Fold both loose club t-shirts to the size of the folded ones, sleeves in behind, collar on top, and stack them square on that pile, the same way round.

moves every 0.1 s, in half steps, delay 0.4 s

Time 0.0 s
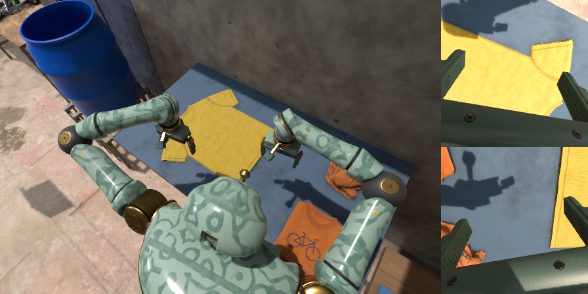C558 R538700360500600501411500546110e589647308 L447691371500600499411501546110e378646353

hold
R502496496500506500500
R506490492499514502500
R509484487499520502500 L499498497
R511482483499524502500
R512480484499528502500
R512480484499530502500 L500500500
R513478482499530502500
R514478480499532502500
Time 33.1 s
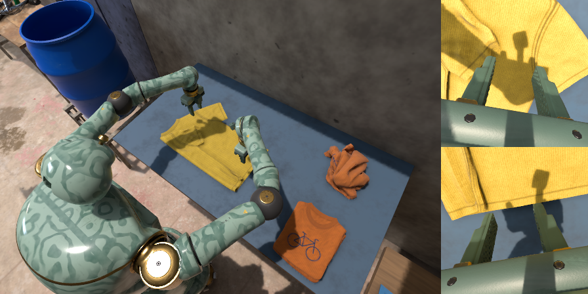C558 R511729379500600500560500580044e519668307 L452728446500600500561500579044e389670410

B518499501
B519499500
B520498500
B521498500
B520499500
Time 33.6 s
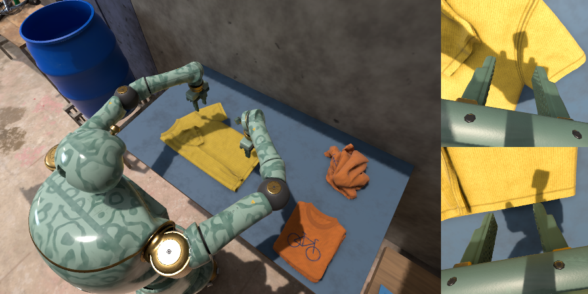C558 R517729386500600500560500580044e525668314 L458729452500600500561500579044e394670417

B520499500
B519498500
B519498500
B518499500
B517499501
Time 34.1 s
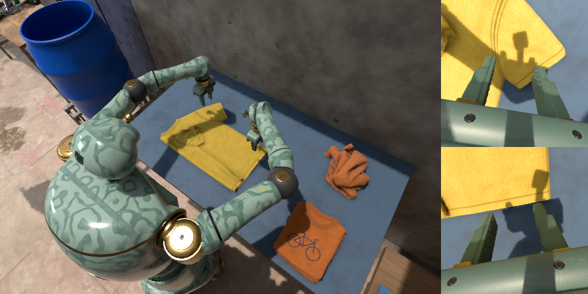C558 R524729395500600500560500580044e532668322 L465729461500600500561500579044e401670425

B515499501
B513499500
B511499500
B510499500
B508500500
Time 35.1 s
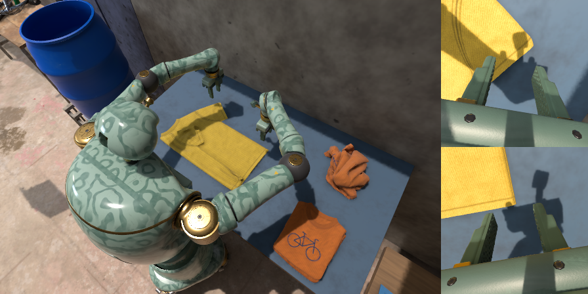C558 R534729406500600500560500580044e542668334 L475729473499600500561500579044e411670437

hold
R495518491 L503518504
R491538482 L505538504
R490552479 L506554505
R490556484500502500500 L506560505
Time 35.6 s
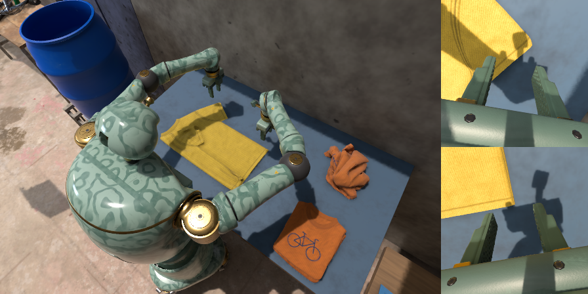C558 R534729407500600500560500580044e543668335 L475728473500600500561500579044e412670438

R495560488 L503562504
R496560494 L502562501
R499554497 L500556500
R498546499 L498546499
R498524499 L498524499
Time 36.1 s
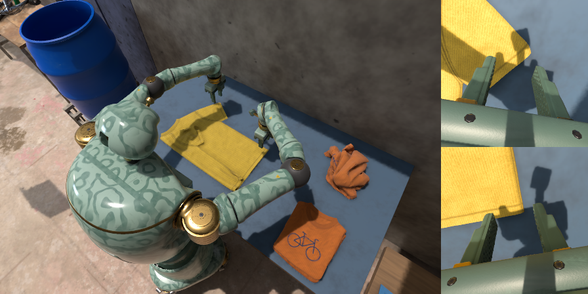C558 R532741403500600500561500579044e544673333 L476741474499600500561501579044e416676435

R498506499
L500500500
hold
hold
L498498499
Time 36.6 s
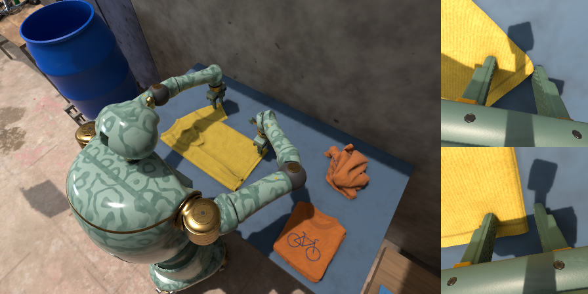C558 R532752402500600500561500579044e543681333 L476753474500600500561500579044e420683431

R500500500 L498500499
R500504500 L498502499
R498506499 L501506498
R499506497 L500506500
L498506499
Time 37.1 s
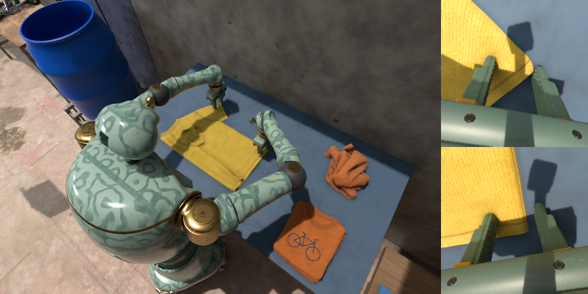C558 R532752402500600500561500579044e542681333 L476753474500600500561500579044e420683431

R498506499500500500491 L499506497498500499490
R497506496 L497506496
R496506494500500500491 L496506494500500500490
R495506491 L495506493
R495506491501500498490 L495506493500500500490
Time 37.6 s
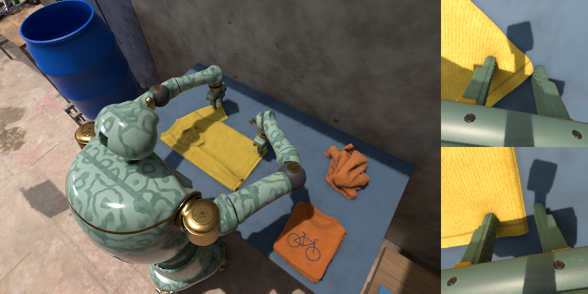C558 R532753402500600500561500579042e542681333 L476753474500600500561500579044e421684430

R494506490501500498490 L493506492500500500490
R495506493500500500497 L495506493500500500496
R495506493 L495506493
R496506494500500500494 L495504493500500500494
R494506490500500500494 L493506492500500500494
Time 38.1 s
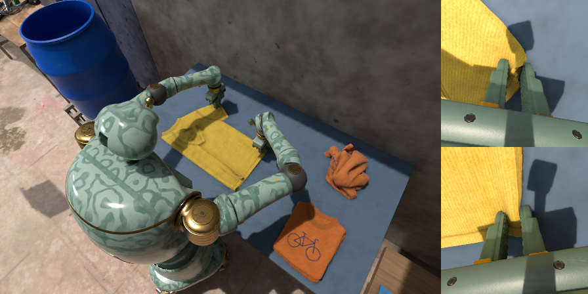C558 R530753401500600500561500579016e543681332 L475753473500600500561500579016e417684433

R494506490 L491506491
R495506491500500500495 L493506492
hold
hold
hold
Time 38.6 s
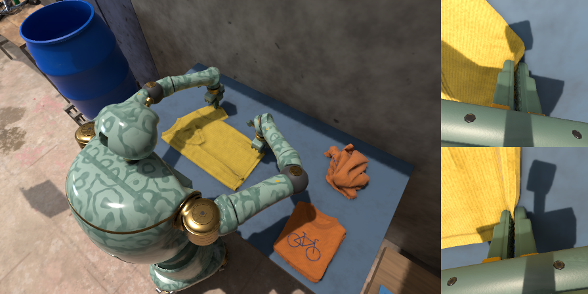C558 R529753399500600500561500579004e544681331 L474753471500600500561500579004e413684435

hold
R498492495497500501500 L495486496
R497480492 L493466492499502502500
R498476495 L491448491
R498480495 L490442488
R497484496 L488442483
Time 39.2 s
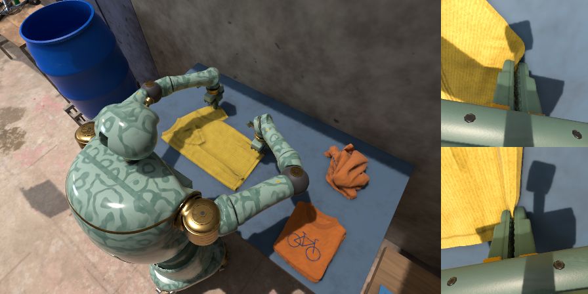C558 R529753399500600500561500579003e544681330 L473753470500600500561500579004e412684436

R497486496498500499500 L484446479
R495486493 L476448468
R490484488 L468450457500500500500
R489486486 L462456450
R490488484 L458466446e443468512
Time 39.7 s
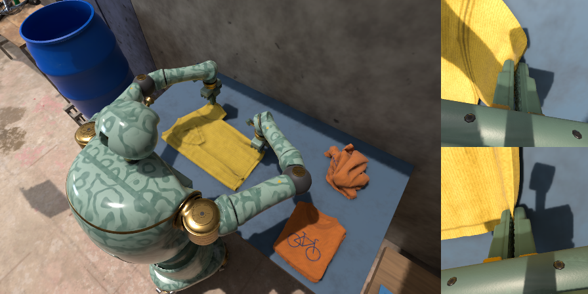C558 R528748397500600500561500579003e545678329 L471740467500600500561500579004e405677440

R490492484 L455474442
R488492483 L452478439
R486494482 L451488436
R488498483 L451500436
R487500485 L453508437
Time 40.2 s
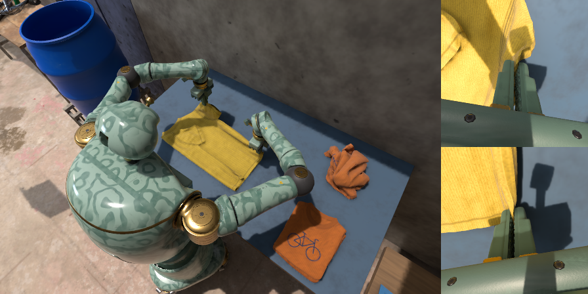C558 R526744394500600499561501579003e546676327 L461728455500600501561499579004e391669444

R487502485 L454512439
R488504483 L455520442499500502500
R490506484 L459528447
R491506487 L465536454
R492508489 L468542460
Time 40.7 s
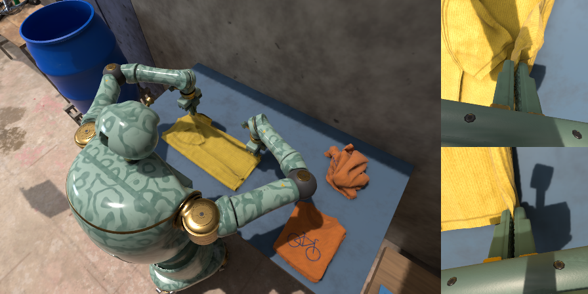C558 R522744390500600499561501579003e547676324 L448727438500600500561500579004e378666445

R493510492 L476546468
R496512494 L483546476
R497512496 L488548483
R497510496 L492544489
L495526496
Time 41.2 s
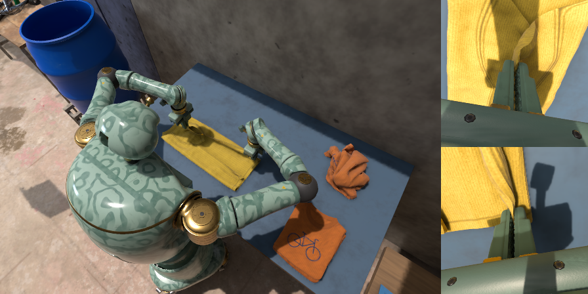C558 R520746387500600499561501579003e548677322 L438736426500600500561500579004e370670445

hold
hold
R500500500
hold
hold
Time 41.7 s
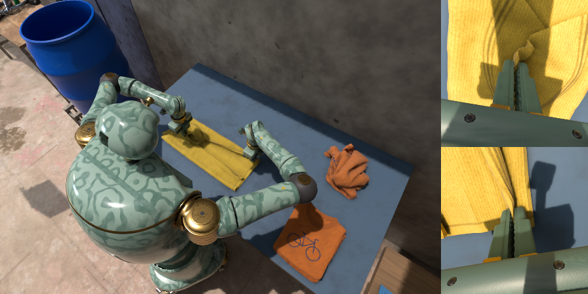C558 R519748386500600499561501579003e548678322 L436747422499600499561501579004e369676444

R495500496 L498502495
R493502492502500501500 L495502491
R494502490 L494502490501500498500
R495502493 L494502490
R495502496
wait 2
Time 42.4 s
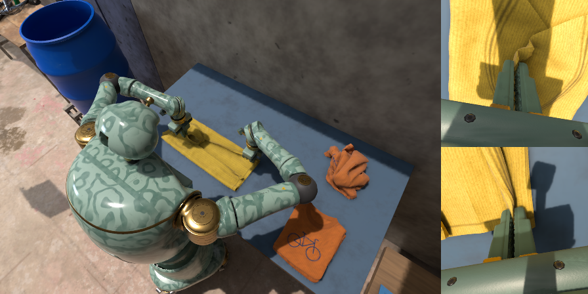C558 R519749385500600499561501579003e548679321 L435747422500600499561501579004e369676444

hold
R497498496501500498519 L497500496502498501518
R495496493501500498536 L495498493502498501535
R493496488 L490498488
R488496483500500500505 L487496485500500500505
R486494480 L486494482
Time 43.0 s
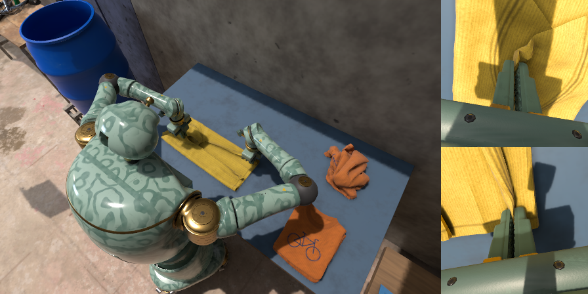C558 R518749384500600500561500579003e548679321 L435747420500600500561500579004e368677444

R483492476 L487490480
R483482476 L486482482
R481472475 L487472485
R478454472 L490458488
R476438468 L494444490
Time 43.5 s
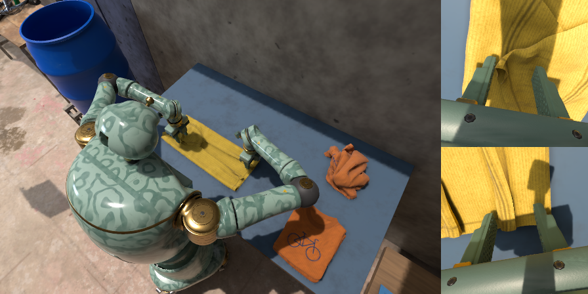C558 R515748381500600500561500579044e549679319 L432746417500600500561500580044e367676444

R474424467 L496430494
R477420466 L499430497
R485448477 L499454497
hold
R500498500
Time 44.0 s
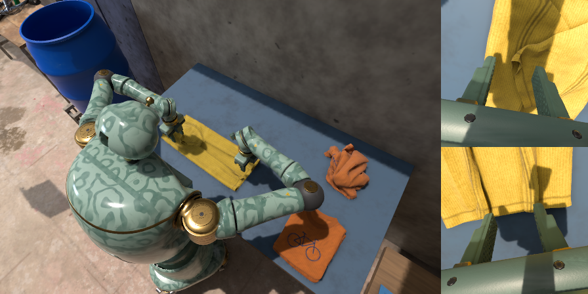C558 R510738374501600501561499579044e551674315 L429737414500600501561499580044e365671444

hold
hold
hold
B499503500
B497510500
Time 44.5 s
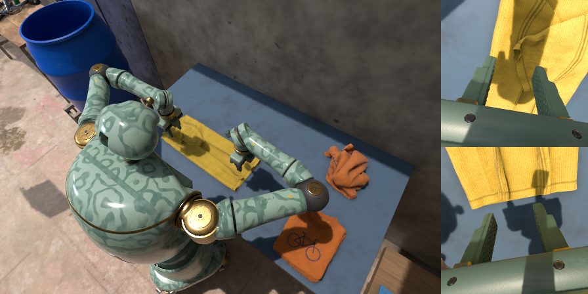C558 R507727369500600500561500579044e552668313 L429727413500600500561500580044e365664444

B493520500
B490530500
B487538500
B486542499
B485543499
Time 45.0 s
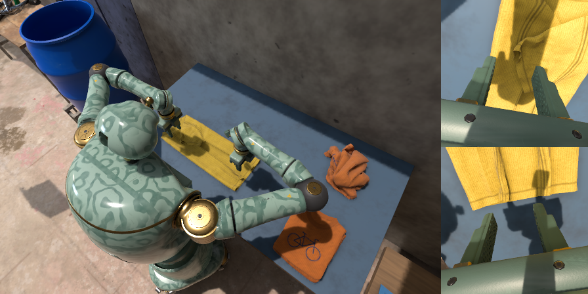C558 R505728370500600500561500579044e550668313 L428727414500600500561500580044e363664445

B485543499
L500498500 B486539500
B489532500
B492523500
B496512500
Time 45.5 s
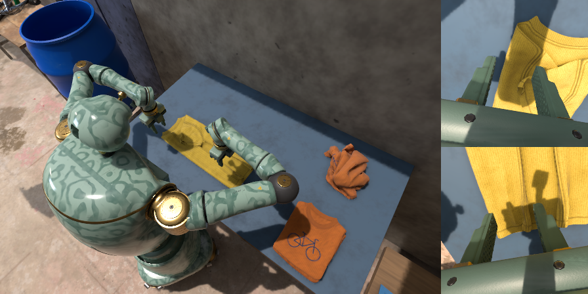C558 R485727376500600500561500579044e530668320 L408727420500600500561500579044e343664451

hold
hold
hold
hold
hold
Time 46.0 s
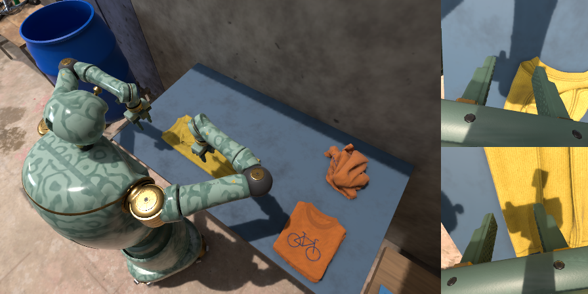C558 R469727381501600500561500579044e514668324 L392727425500600500561500579044e328664456

hold
hold
R482498509500508500500 L513498511500508500500
R464498518500518500500 L526498524500518500500
R457500524500522500500 L533500532500522500500
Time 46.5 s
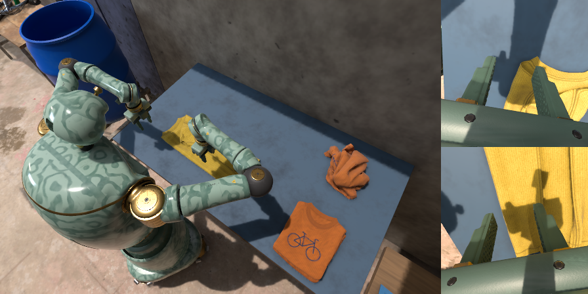C558 R469727381500600500561500579044e514668324 L392727425500600500561500580044e328664456

R455500524500524500500 L535500533500524500500
R451500527500526500500 L537498534500526500500
R448500528500528500500 L537500534500528500500
R447500530500530500500 L538500536501530498500
R447500530502530501500 L540500537501532498500
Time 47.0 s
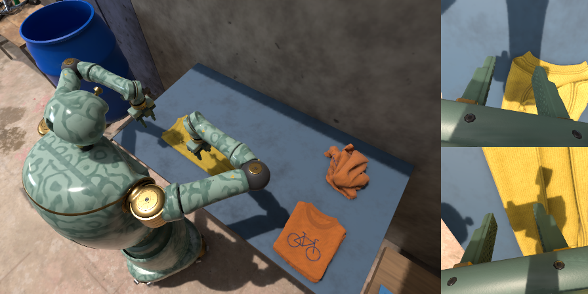C558 R464727384500600500569500572044e513669331 L397727430500600500569500573044e331665457

R447500532503530499500 L540500533501532498500
R444500533500532500500 L540500533500532500500
R444500533500534500500 L540500533500534500500
R448500533502534501500 L537500529501534498500
R449500531502534501500 L534500526501534498500
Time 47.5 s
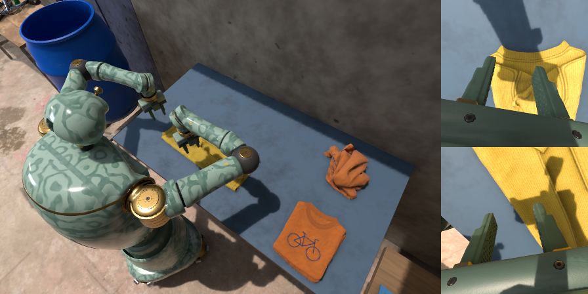C558 R450728392500600500586500551044e506673346 L408728439500600500586500551044e338667457

R448502533500536500500 L533500523501536498500
R450502533500536500500 L532502520500536500500
R454502531502534501500 L530502517500534500500
R455502529502534501500 L526502511501534498500
R457502528503534499500e456518530 L522502509501536498500
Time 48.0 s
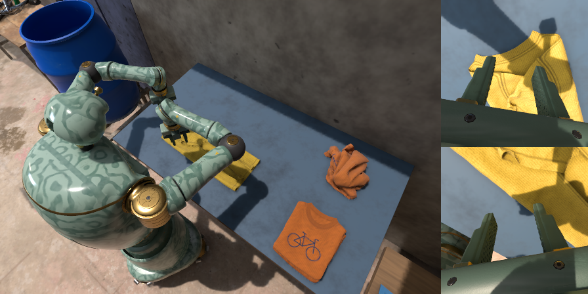C558 R436728402500600500598500521044e495676360 L418728448500600500598500522044e347671457

R461504530505534498500e458518526 L521504508498534499500
R464508532508532497503 L521508503496532500503
R466514528508530497500 L519514503496532503500
R469518527508530497500e464500518 L515518501496530503500
R473520527508530497500e469490518 L513518500496528500500
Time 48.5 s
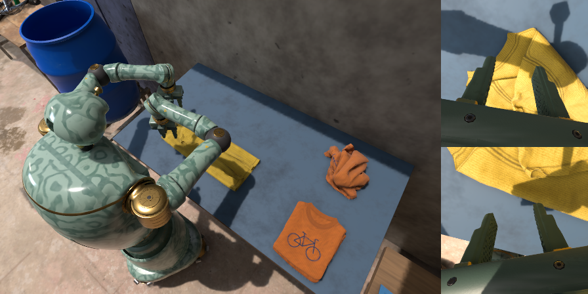C558 R423729410500600500599500488044e483680370 L426729452500600500599500488044e354674456

R474520525508528497500e470492516 L513520502496528500500
R476520522508526497500e471502515 L512522499497526501500
R480518522508524497503e472502511 L510520498497524501503
R484518519506522496500e475498510 L508518497497522501500
R485516517505518498500e478492509 L506516496497518501500
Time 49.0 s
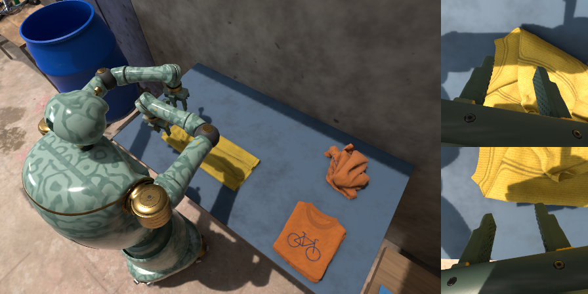C558 R414733419504600506591499459047e473681376 L431733453498600496591500459047e360679454

R491510509503510499500 L502510496497510501500
L501502498500504500500
R499498497502500501500
hold
hold
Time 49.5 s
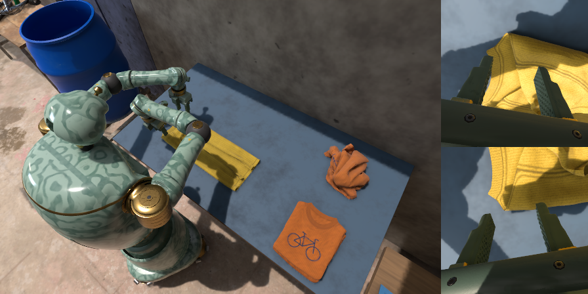C558 R409738424508599510580500440050e465681379 L434738453495600493580500440050e365683452

R500516504 L492514507
R501532507 L486528515
R499538506 L486536515
R500536504 L491538509
R500538500 L496540503
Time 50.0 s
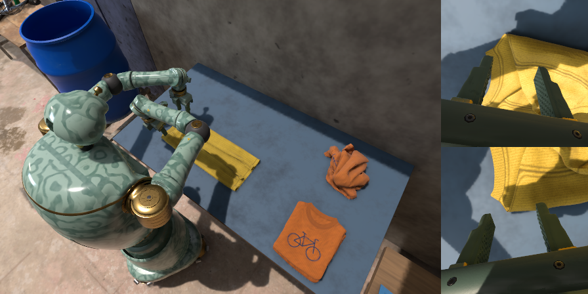C558 R409739425508599511579500439050e465680379 L434739453495600493579500439050e365683452

R501536498 L500538500
R498522499 L500522500
R500506500
L499498497
hold
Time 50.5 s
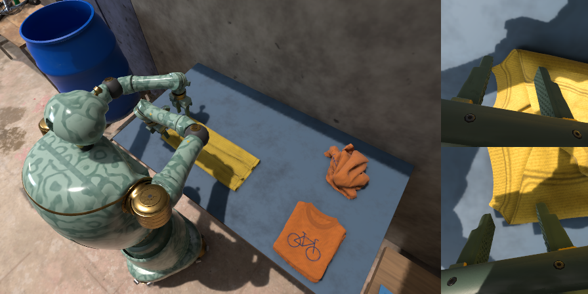C558 R409748426508599511579500439050e463686379 L431748456495600493579500439050e363689451

hold
hold
L500500500
R500502500 L500502500
R500504500 L498506499
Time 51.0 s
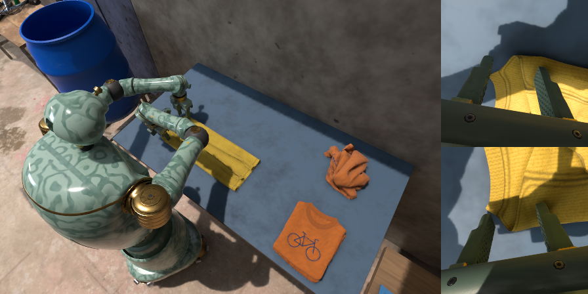C558 R409751426508599511579500439050e463688378 L431751456495600493579500439050e363691450

R500506500 L498506499
R500506500 L499506497
L499506497
hold
R500504500500500500500
R501504498500500500489 L501506498499500502489
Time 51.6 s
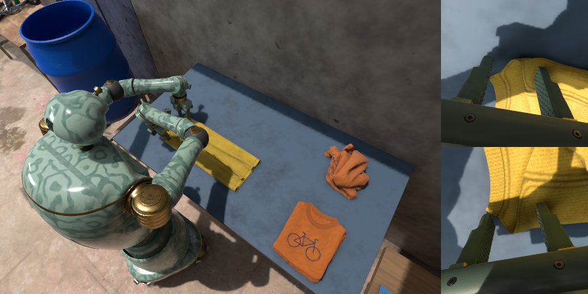C558 R409752426508599511579500439051e463689378 L431752456495600493579500439050e363692450

R504504495 L504506495
R507504495500500500490 L504504495502500501490
R510504494 L507504495
R510504494500500500490 L507504495499498502490
R510504494 L508506493
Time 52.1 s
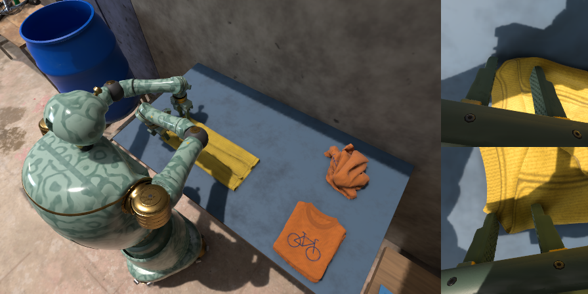C558 R409752426509599511579500439040e462688378 L432753456495600493579500439039e363692450

R507504495500500500492 L505506494500500500492
R507504495 L505504494
R508506493500500500494 L505504494500500500494
R511504492500500500494 L509506491499500502494
R511506492 L510506494
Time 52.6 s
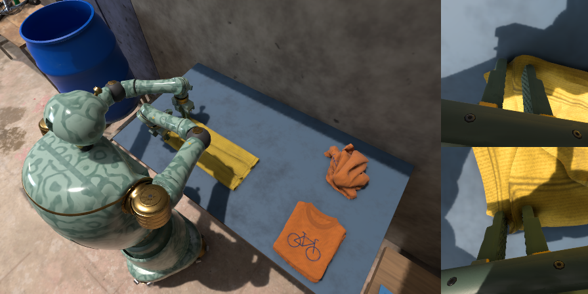C558 R411752425509599511579499439013e465688377 L434753454495600493580500439012e365692449

R507506495
L501504498
R501504498500500500490
hold
hold
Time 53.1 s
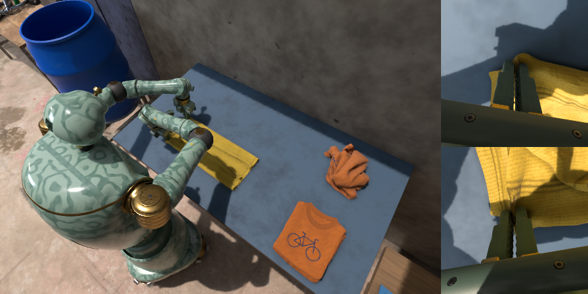C558 R413752423509599511579500439006e467688376 L435753453495600493579500439004e367692448

R501502498 L501502498
R502488496497498501500 L504486495
R504472493 L508466493
R512458486 L518452486
R520454478 L526452479
R536452473 L536452471
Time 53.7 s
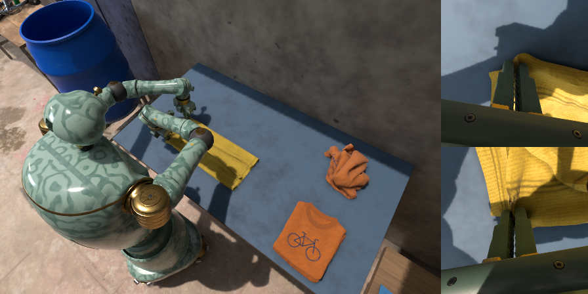C558 R413752423509599511579500439005e468688376 L435753453495600493579500439004e367692448

R545452467 L543452468502500501500
R549448464 L544448464
R546446465 L544446464
R545444467 L544444464
R545442467 L544442464
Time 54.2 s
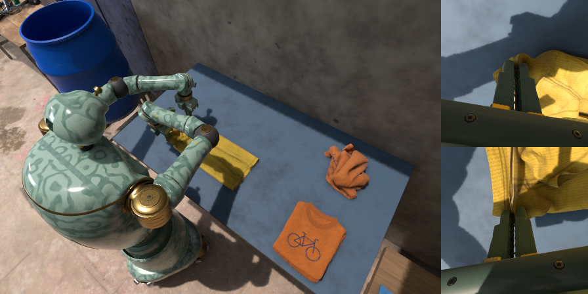C558 R418742419508599511580500440004e475682375 L441742448495600493579500439003e372686448

R544444466 L544444466
R544446466 L544446466
R544450466 L542450465
R544454466 L542452465
R542458469 L541458467
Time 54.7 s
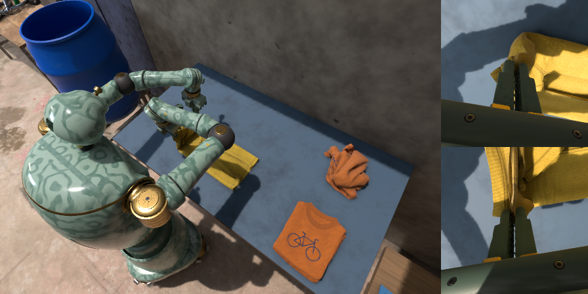C558 R431727410508599511580500440004e489672367 L453727439494600493580501439003e385676443

R539462470 L540462468
R536468473 L534468472
R529472477 L529472477501502498500
R516484486 L519484485
R504494495 L505494494
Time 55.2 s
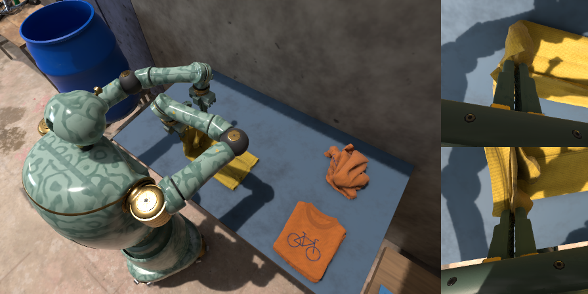C558 R443713401508599511580500440004e499663356 L465714430494600493580501439003e397667434

hold
hold
hold
hold
hold
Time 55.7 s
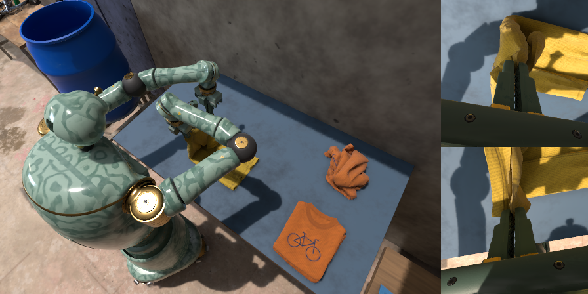C558 R449708396508599511580500440004e504659349 L472708425495600494579501439003e403663427

hold
hold
hold
hold
hold
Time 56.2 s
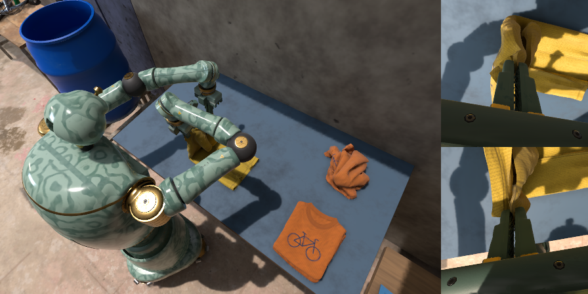C558 R449708396508599511580500440004e504659349 L471708425495600494579500439003e403663427

hold
hold
hold
hold
hold
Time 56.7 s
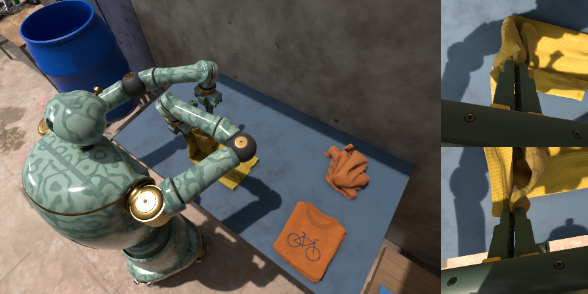C558 R449708396508599511580500440004e504659349 L471708425495600494579500439003e403663427

hold
hold
hold
hold
hold
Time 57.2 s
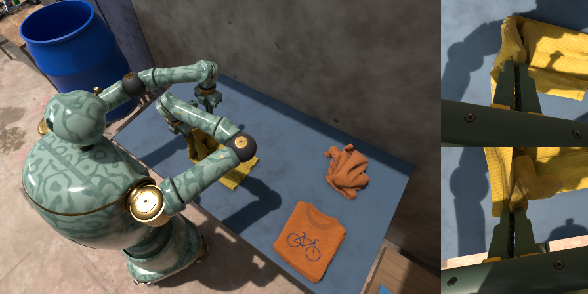C558 R449708396508599511580500440004e504659349 L471708425495600494579500439003e403663427

hold
hold
hold
hold
hold
